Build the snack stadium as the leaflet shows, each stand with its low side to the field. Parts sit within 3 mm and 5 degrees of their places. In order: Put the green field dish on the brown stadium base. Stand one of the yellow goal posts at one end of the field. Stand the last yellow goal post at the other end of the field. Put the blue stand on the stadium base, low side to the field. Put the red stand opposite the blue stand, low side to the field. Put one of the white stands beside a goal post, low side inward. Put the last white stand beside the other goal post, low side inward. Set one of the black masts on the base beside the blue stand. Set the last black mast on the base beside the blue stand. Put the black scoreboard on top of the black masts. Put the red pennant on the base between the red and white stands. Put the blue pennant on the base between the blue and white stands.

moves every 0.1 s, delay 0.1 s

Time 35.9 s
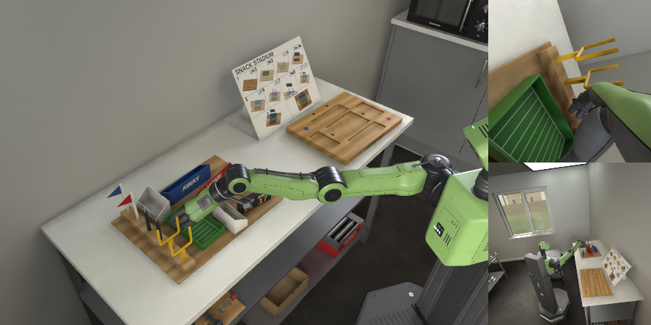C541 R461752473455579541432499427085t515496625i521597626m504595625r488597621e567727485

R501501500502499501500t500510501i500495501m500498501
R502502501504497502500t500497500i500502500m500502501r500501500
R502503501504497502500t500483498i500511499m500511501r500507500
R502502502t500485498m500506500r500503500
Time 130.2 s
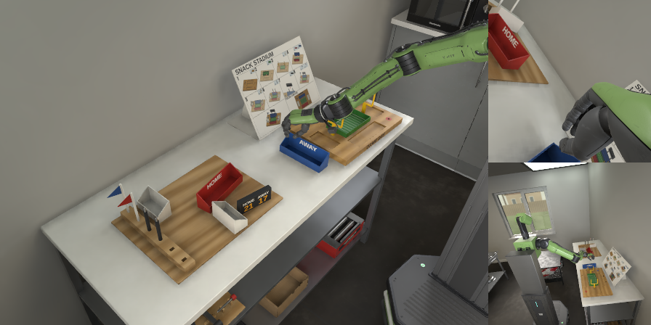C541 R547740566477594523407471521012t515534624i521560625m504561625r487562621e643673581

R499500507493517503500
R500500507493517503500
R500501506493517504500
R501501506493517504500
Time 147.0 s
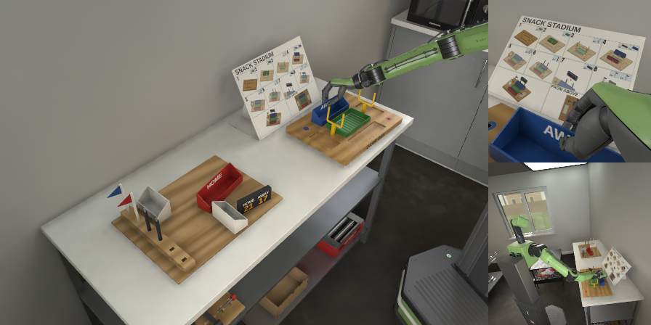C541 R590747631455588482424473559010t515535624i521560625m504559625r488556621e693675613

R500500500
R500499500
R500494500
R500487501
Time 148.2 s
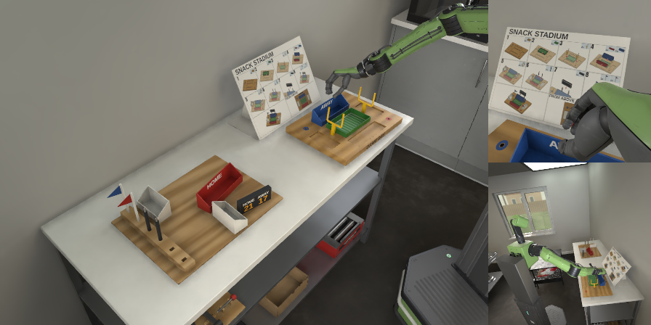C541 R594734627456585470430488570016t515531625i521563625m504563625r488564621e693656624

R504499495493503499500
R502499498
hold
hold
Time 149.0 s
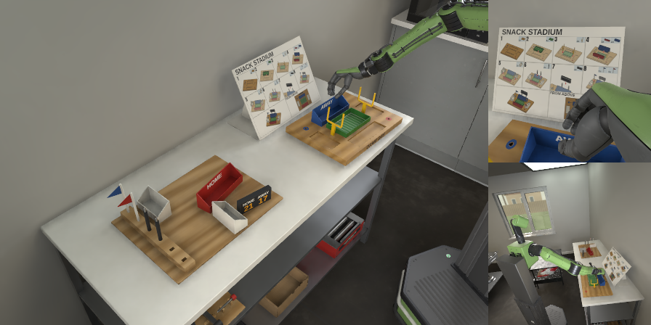C541 R594733625456582465432495573017t515531625i521563625m504563625r488564621e691652625

B533501517
B542501522
R498500497 B550501523
B557501525
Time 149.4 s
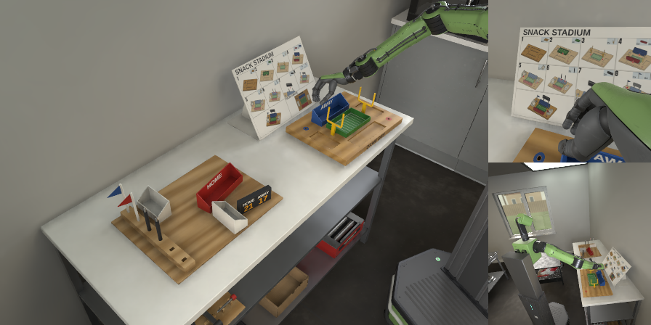C541 R575733611457582463429495570017t515531625i521563625m504563625r488564621e675652617

B562502528
B566502531
B569502531
B570502530
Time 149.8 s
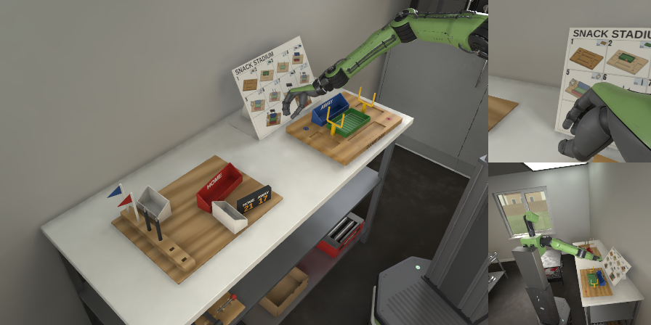C541 R542733586461582459423495564017t515531625i521563625m504563625r488564621e643652601

R500500499 B570502531
B568502530
B565502529
B561502526
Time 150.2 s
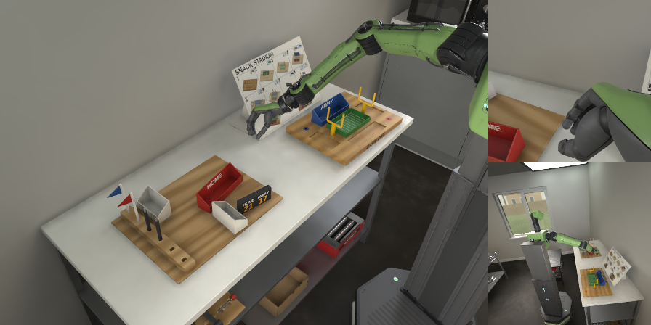C541 R509733555465582456418495556017t515531625i521563625m504563625r488564621e608652579

B555502524
B548501520
B540501516
R502499502 B531501513
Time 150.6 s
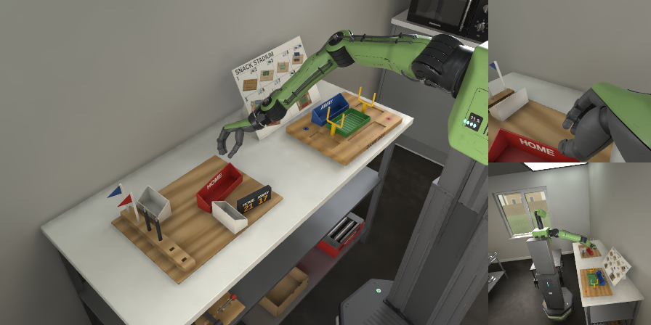C541 R486733529468583454414495551017t515531625i521563625m504563625r488564621e582652559

R502499502 B521501509
B511501504
hold
hold
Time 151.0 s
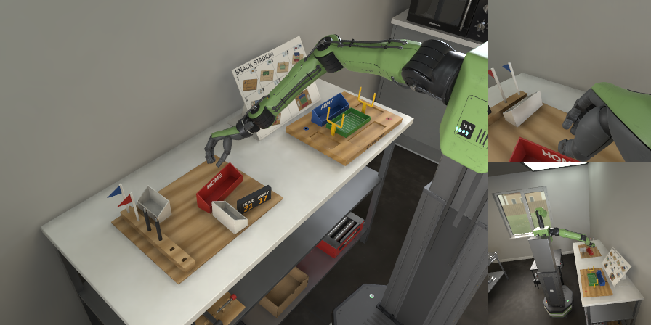C541 R478734520469583453413495549017t515531625i521563625m504563625r488564621e571652551

R501505500495503501500 B500500500
R498512497491505502500
R497516492489505502500
R498515491490504502500
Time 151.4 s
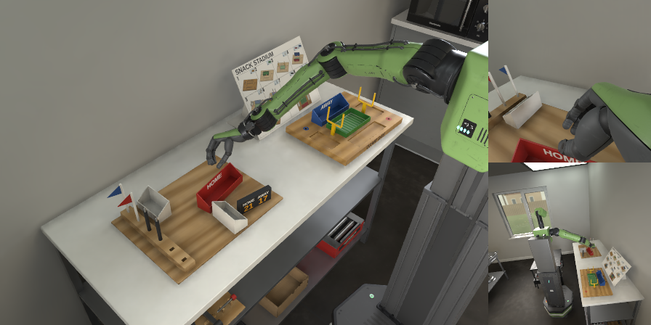C541 R479736520465578448415498553017t515531625i521563625m504563625r488564621e574657550

R500509494493503501500
hold
R500500500
hold
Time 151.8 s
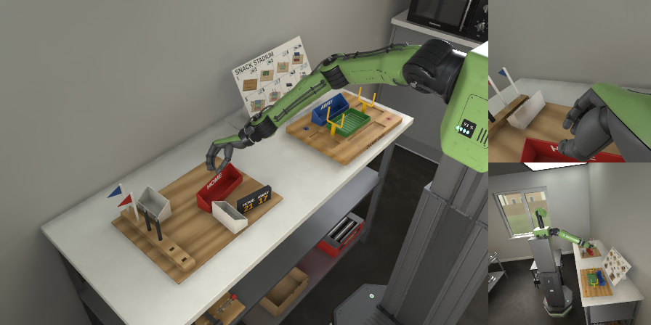C541 R478739517462573443417501556017t515531625i521563625m504563625r488564621e576665548

R499501499
R499506499499500501500
R499513499499500502500
R499517499499500502500
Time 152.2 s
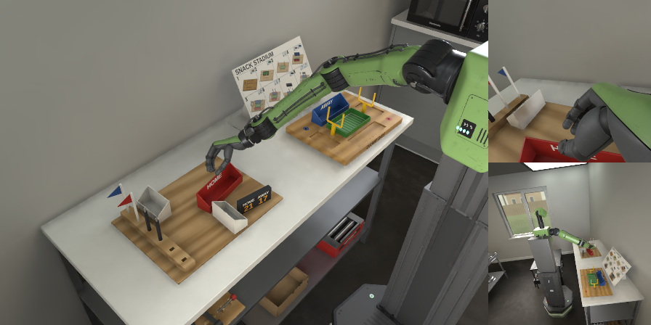C541 R478741517462572442417501556017t515531625i521563625m504563625r488564621e577667547

R499518499499500502500
R499518499499500502500
R500516500
R500509500499501501500
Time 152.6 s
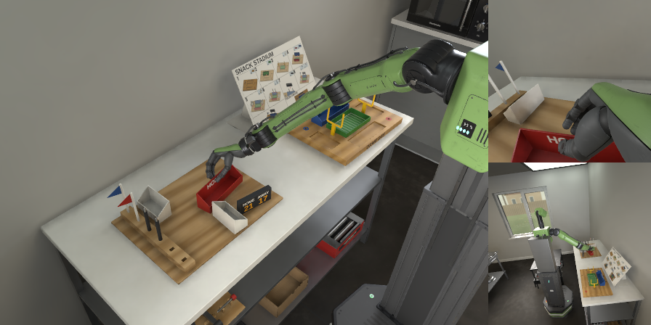C541 R478749517460570441417499556017t515531625i521563625m504563625r488564621e579676541

R500503500
R500500500500500500500
R501500500
Rt500505500i500497500m500496500r500497500
Rt500506500i500496500m500495500r500496500
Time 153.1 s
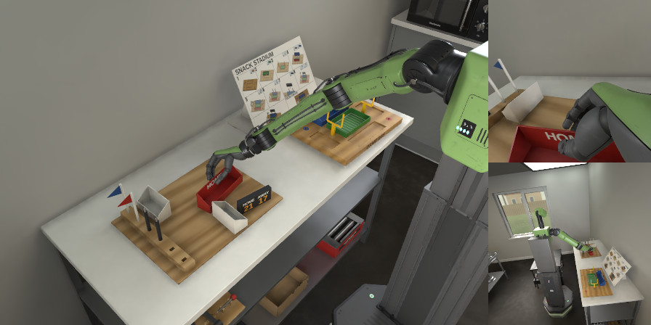C541 R478750517459569441417499556016t515531625i521563625m504563625r488564621e579679539

Rt500506500i500496500m500495500r500496500
Rt500505500i500496500m500495500r500496500
Rt500505500i500496500m500495500r500496500
Rt500505500i500496500m500495500r500496500
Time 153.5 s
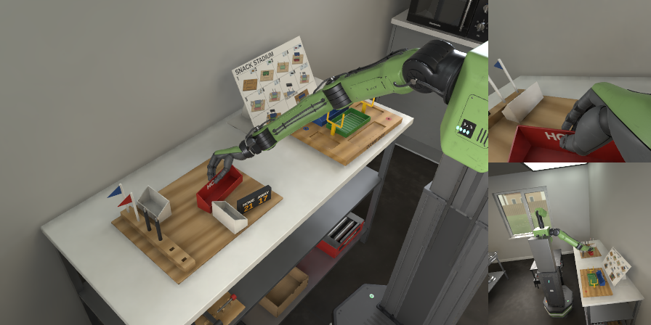C541 R478750517459569441417499556003t515538625i521558625m504556625r488558621e579679539

R500499500t500502500i500495500m500499500r500496500
R500494500t500501499i500495500r500496500
R499487501500500499500t501510496i499497498m500496498r500493500
R496480502500501499500t503527488i499489494m500492496
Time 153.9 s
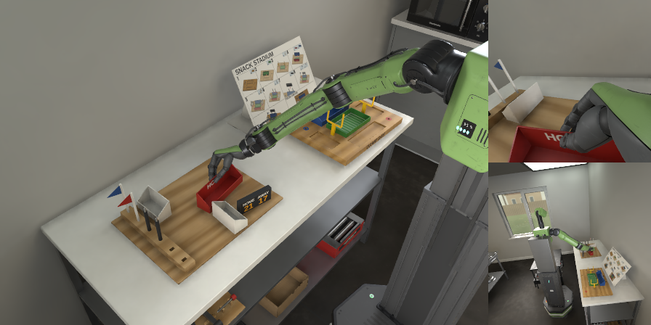C541 R478749517460570441417499556001t515538625i521553626m504554626r487554622e579678540

R492475503501504499500t506541478i498482490m500488494r501495498
R483473507503509501500t506543474i498478488m501488493r501494497
R475473512504513502500t506541475
R472473516504516503500
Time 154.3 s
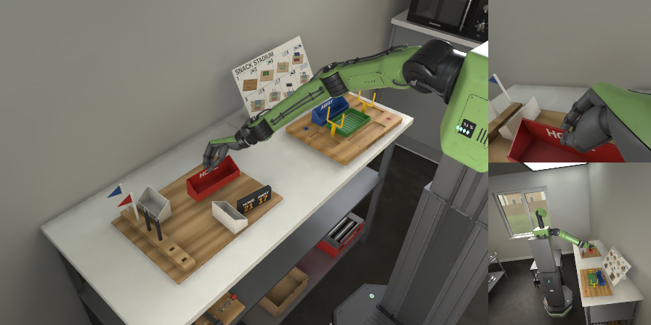C541 R472739520454571447423498563000t516542624i522554625m505553625r487551622e576671544

R473473518504517503500i497477488
R476471519503518504500
R479470519503518504500
R482469518503518504500
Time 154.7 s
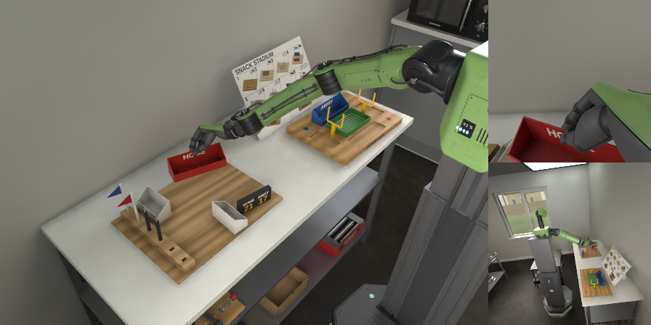C541 R461727528439571464441491580000t516542624i521554625m507552625r487549621e571668542

R485468519502518504500
R488467519502518504500
R491468519502518503500
R494467519501518504500
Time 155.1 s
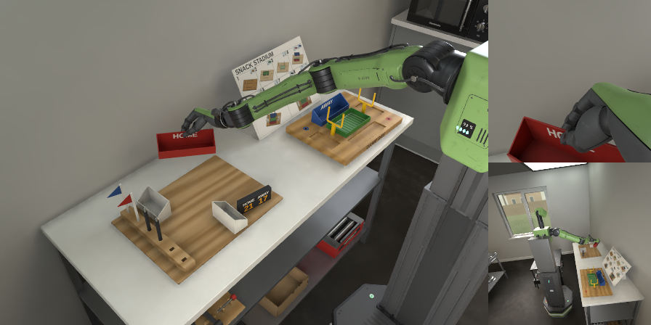C541 R454714537429568484465485592000t516542624i521554625m507552625r487549621e566666540

R496467519501518504500
R499467518501517504500
R502468517500517503500
R504468517500518504500
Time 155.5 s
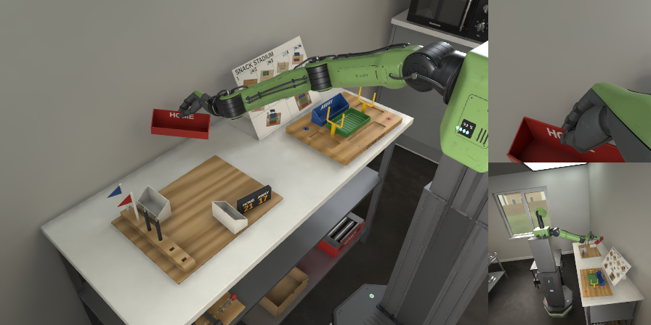C541 R452701546424564504490483598000t516542624i521554625m507552625r487549621e562663538

R507468516499518504500
R509469515499518503500
R512470515499518503500t504540476m498488494r501495498
R514470514499518503500
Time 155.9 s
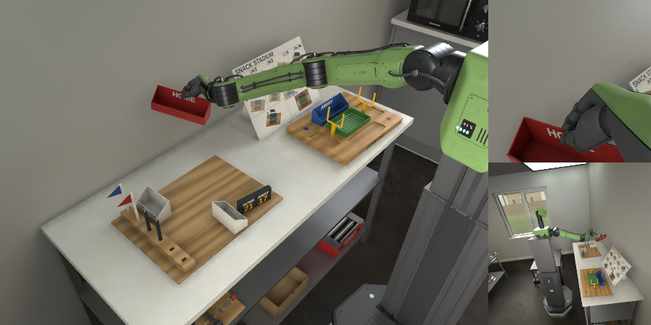C541 R455688554424561523517484597000t516542624i521554625m507552625r487549621e559659537

R515470513499517503500
R517471512498517503500
R519472511498518503500m501490494r501494497
R521473509498518503500
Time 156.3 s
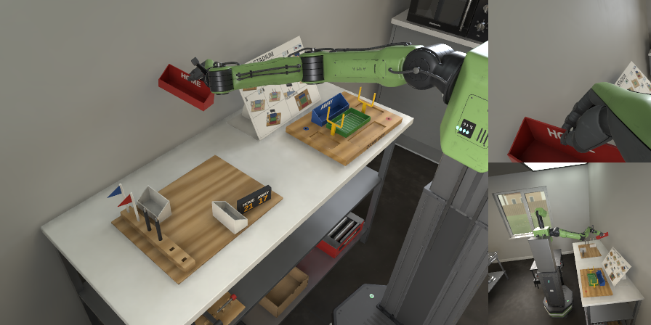C541 R462675560430559541542488590000t516542624i521555625m504552625r487549621e556655536

R522475508498517503500
R521478506498516502500
R518482505498513502500
R511489502499508501500
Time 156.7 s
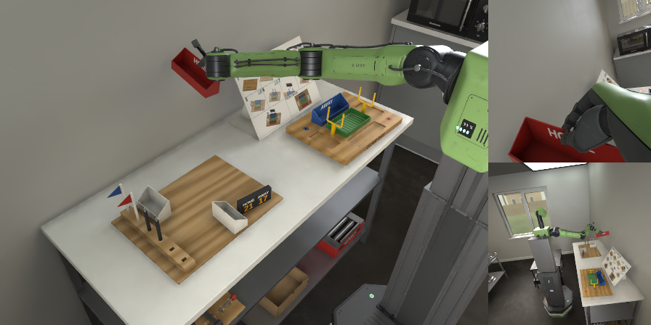C541 R471665564440558555563492577000t516542624i521555625m503552625r487548621e554652535

hold
hold
hold
Rt503540476i498475487m502491495
hold
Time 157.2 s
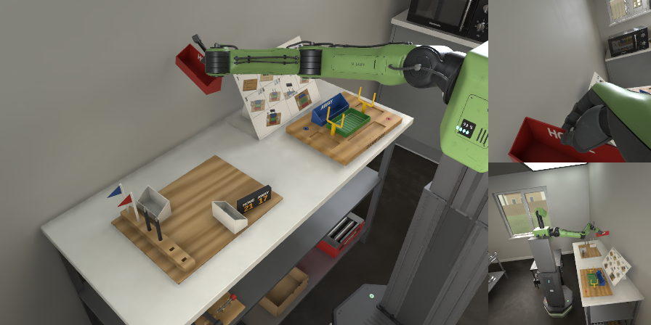C541 R472664564442558557566493575000t516542624i521555625m503552625r487548621e553651535

hold
hold
R501507495501498499500
R502516490502496496500
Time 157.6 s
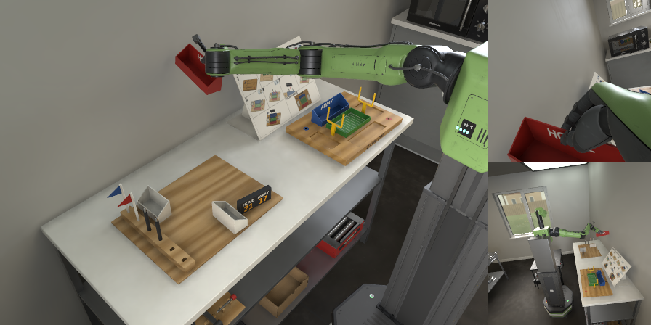C541 R472664564442558557566493575000t516542624i522554625m505552625r487548621e553651535

R504521488503495495500
R504520489503495495500
R503513493
hold
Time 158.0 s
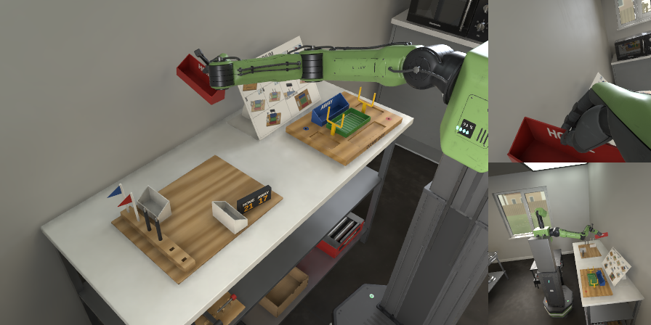C541 R474672560442559556561486578000t516542624i522554625m505552625r487548621e555654536

hold
hold
B495500496
B487500489
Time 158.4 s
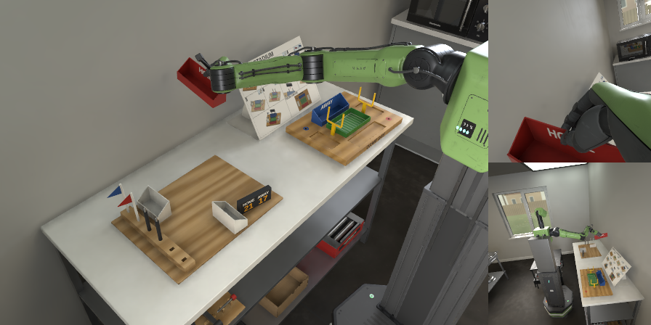C541 R474673560442560555560486579000t516542624i522554625m505552625r487548621e555655536

B477500480
Rt503539477m499490495r502493497 B467501472
B458501465
R504498502 B451502459
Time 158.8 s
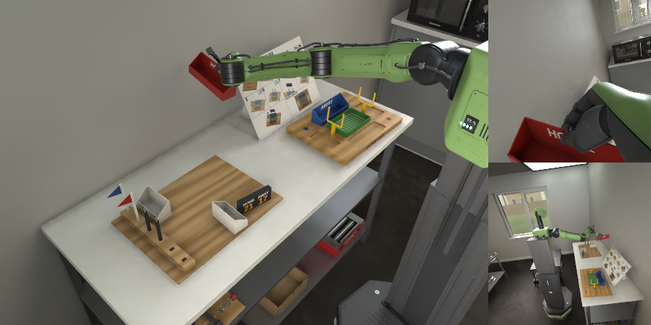C541 R485673574445560558564485575000t516542624i522554625m505552625r487548621e566655546

Rm501491496r502495497 B444502454
B438503449
B434503446
R503498501 B431504443
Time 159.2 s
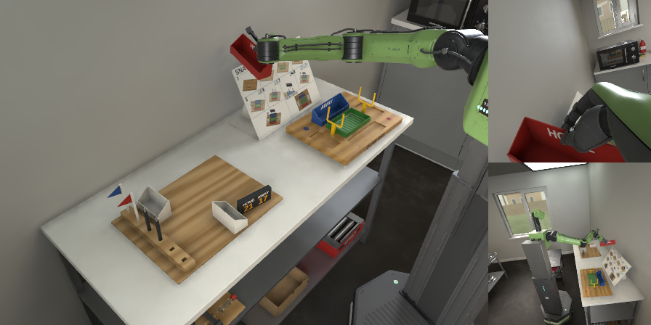C541 R521673609453560565574485566000t516542624i522554625m502551625r488548621e597655571

B430504442
B429504442
B431504444
B433504446
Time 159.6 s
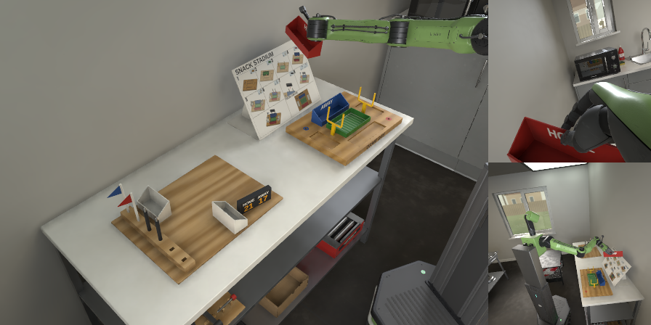C541 R574673648465560572584486552000t516542624i522554625m502551625r488548621e642655597

B437503448
R500499498 B442503453
Rt502539477m502491495 B449502458
B456502464
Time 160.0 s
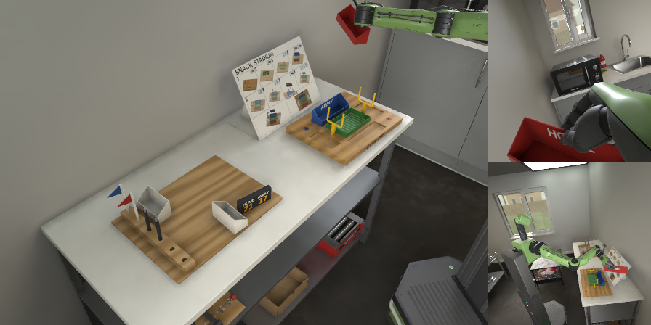C541 R626673674477560577591486539000t516542624i522554625m502551625r488548621e685655613

B464501471
R497499497 B473501478
B483501487
R496500498
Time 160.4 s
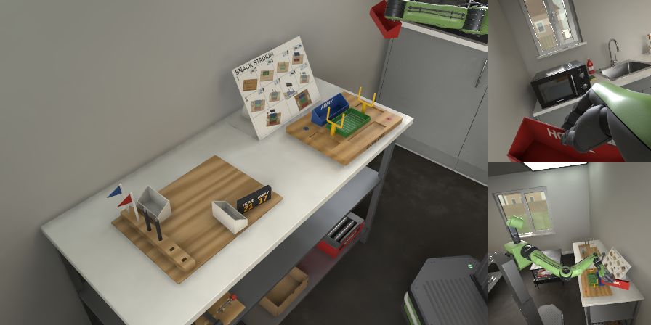C541 R659673685484560579594486530000t516542624i522554625m503552625r488548621e712655619

B499501503
R496500498 B501501514
B500501526
R501498498 B500501539
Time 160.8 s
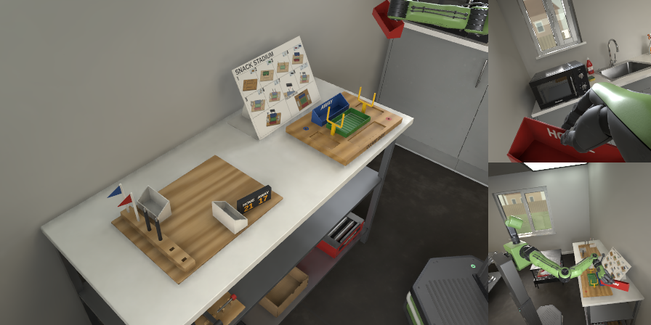C541 R658673684483560578594486531000t516542624i522554625m503552625r488548621e712655619

R501498498500499500500 B500501549
R499499498 B500501559
B499501566
R498499498t501539478i498475486m502490495 B499501573
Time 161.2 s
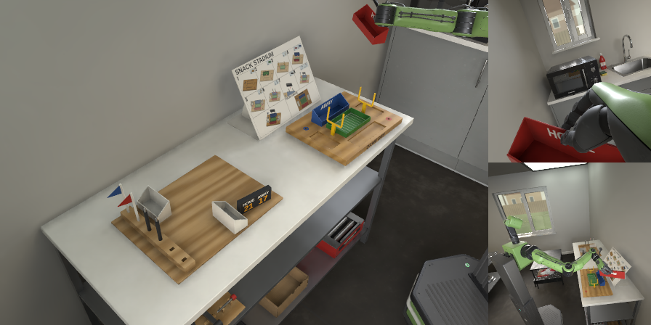C541 R634673669472560575588485545000t516542624i522554625m503552625r488548621e696655612

B500501577
B500501579
B500501580
B499501578
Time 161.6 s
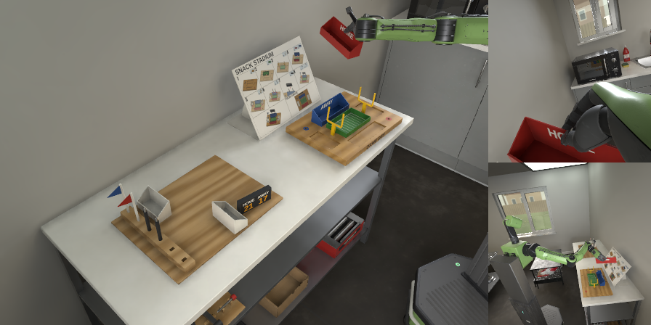C541 R599673638456560567576486563000t515542624i520554625m504552625r488548621e673655596

B499501575
B499501569
B500501562
R501499500 B500501554
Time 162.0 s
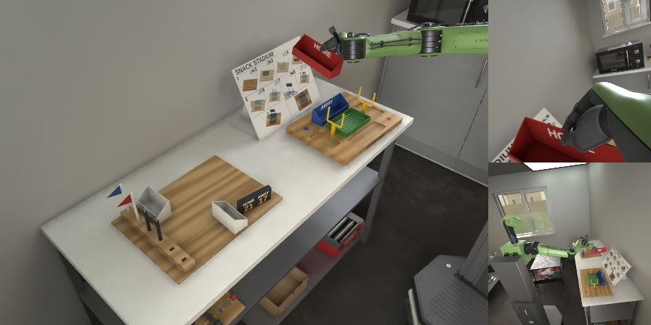C541 R572673600442560555560485579000t515542624i520554625m504552625r488548621e653655576

B499501544
B499501533
B499501521
R501499502 B499501510
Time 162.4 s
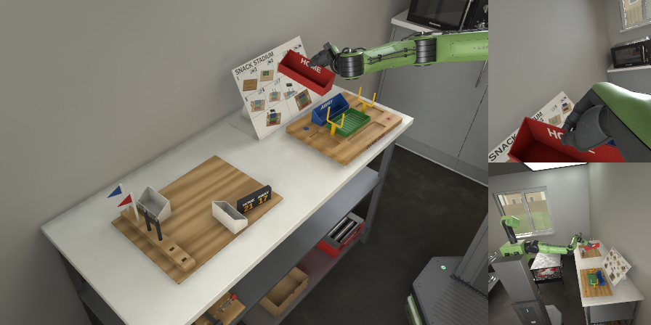C541 R560673574435560547549485586000t515542624i520554625m504552625r488548621e644655562

R501499502
Re500500500
Re499503500
Re498507500
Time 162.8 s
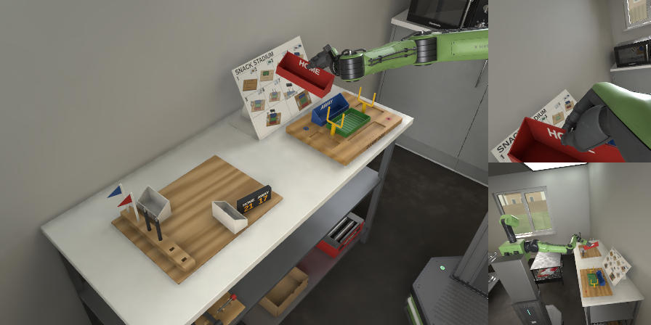C541 R559673572434560546548485587000t515542624i520554625m504552625r488548621e643653560

Re498506500
Re498506500
Re498506500
Re498506500
Re498506500
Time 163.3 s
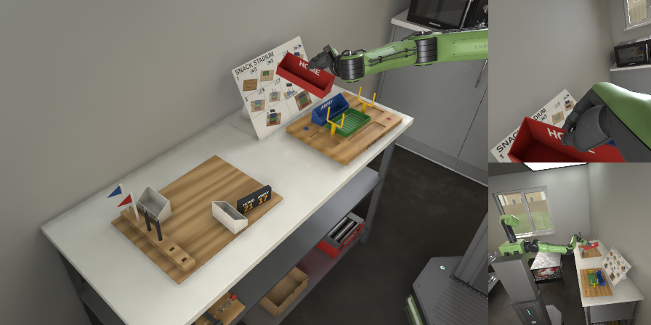C541 R559673572434560546548485587000t515542624i520554625m504552625r488548621e643653560

Re498506500
B500500500
hold
R501500500
R501504500e500505500
R501510499e500511500
R500517499e500517500
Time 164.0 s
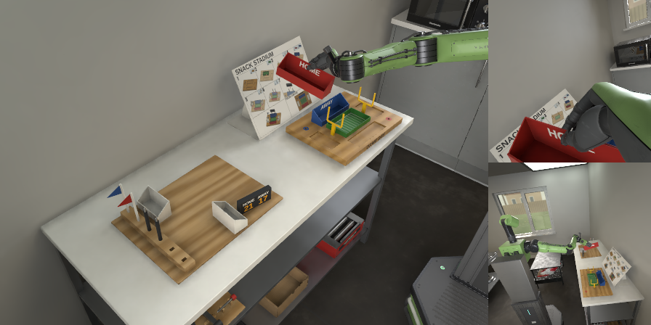C541 R559674572434560546548485587000t515542624i520554625m504552625r488548621e644654560

R500522499e500521500
R500525500e501523500
R501523500e500522500
R501521499e500521500
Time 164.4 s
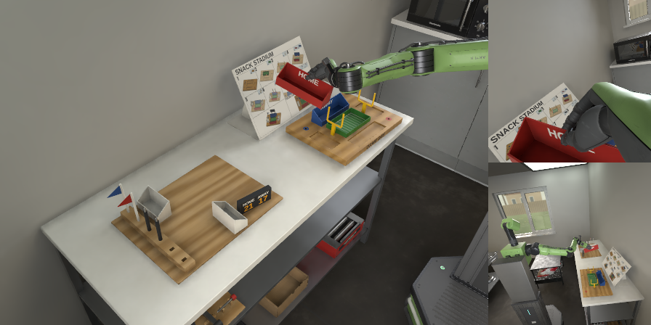C541 R559684572434560546547486587000t515542624i520554625m504552625r488548621e644662560

R501519499t501538478m501490494e500521500
R500520499e500521500
R500520500e500521500
R500521500e500521500
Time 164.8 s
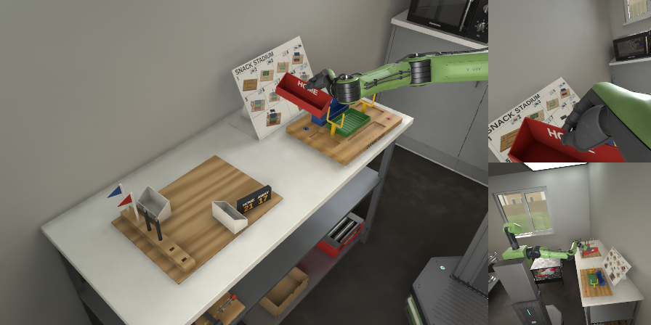C541 R559693572434560546547486587000t515542624i520554625m504552625r488548621e644671560

R500521499e500521500
R501520499e500522500
R501521499e500522500
R500521500e500522500
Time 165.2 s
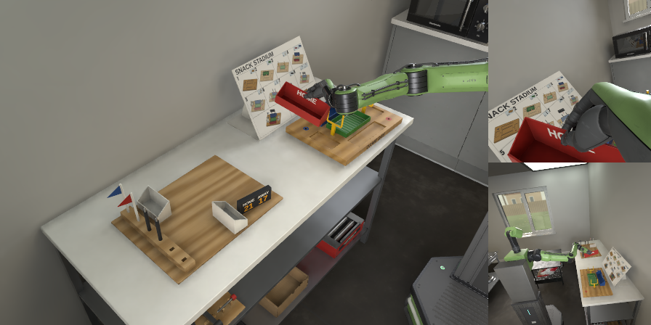C541 R559703572434560546547486587000t515542624i520554625m504552625r488548621e644681560

R500521500e500522500
R500520499e500521500
R501520499e500521500
R501518499e500520500
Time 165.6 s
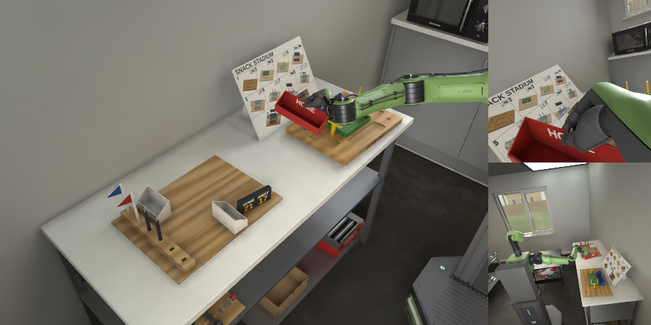C541 R559712572434560546547486587000t515542624i520554625m504552625r488548621e644690560

R500513500e499517500
R500506500e499510500
hold
hold
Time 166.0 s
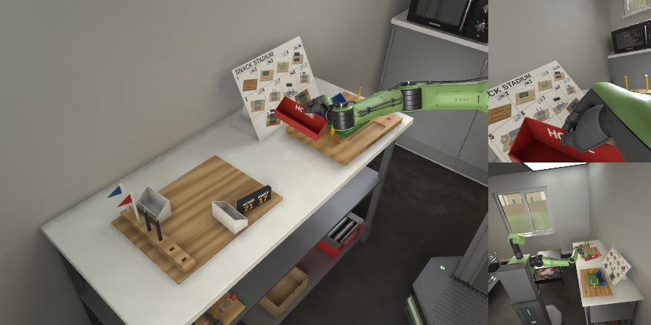C541 R559717572435560546548485587000t515542624i520554625m504552625r488548621e643697560

hold
hold
R501502499
R502514498498501499500
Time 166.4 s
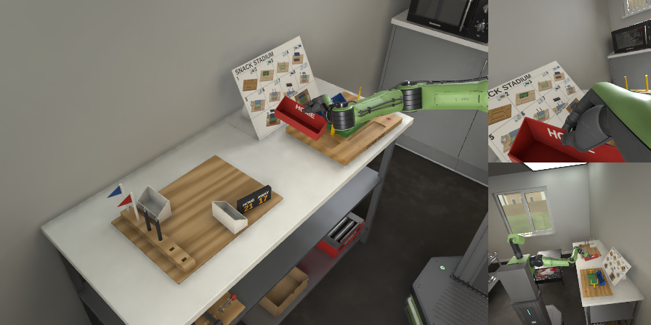C541 R559717572434560546548485587000t515542624i520554625m504552625r488548621e644697560

R504528497496502498500
R506540495494503498500
R508544493493503498500
R509545492493503498500
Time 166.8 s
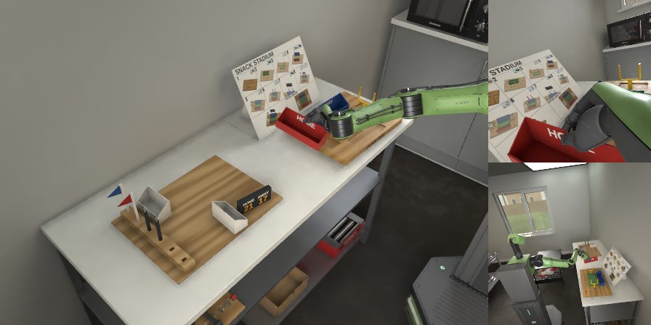C541 R561730571437564544550490586000t515542624i520554625m504552625r488548621e644702558

R509541492494503498500
R507534494495502499500
R505527496496501500500
R502515498
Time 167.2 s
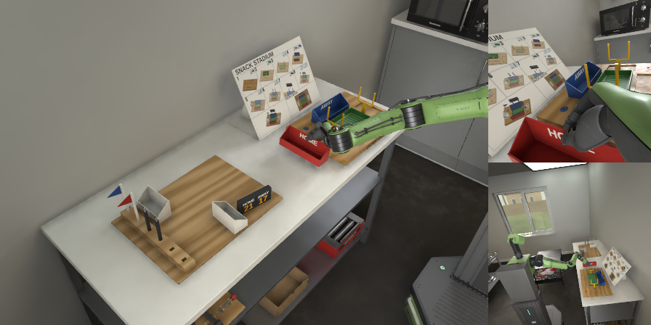C541 R564747568441569541553495585000t515542624i520554625m504552625r488548621e647710554

hold
hold
hold
R500501499
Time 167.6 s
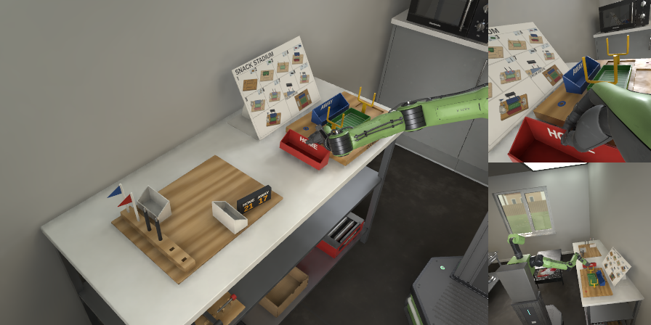C541 R565749568440570540553496585000t515542624i520554625m504552625r488548621e647712553

R500502499499500500500
R499502499
R499502499
R500503499499500501500
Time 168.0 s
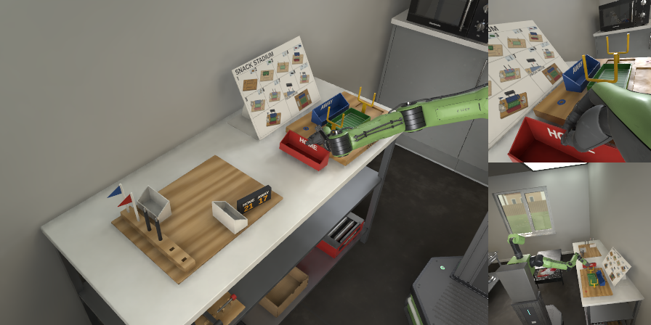C541 R564750567441570540553497585000t515542624i520554625m504552625r488548621e647712552

R500503499
R499503499
R499502499499499500500
hold
